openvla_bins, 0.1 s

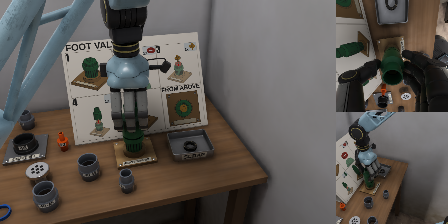R -94 12 744, 0 84 55, 8 55 -83, 54, tips 0 -38 177, 30 32 178, 0 39 179, -30 32 178. Camera 548, 0 -84 -55

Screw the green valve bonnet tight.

128 128 128 128 148 141 65 128 127 127 128 130 128 128 125 127 128 130 128
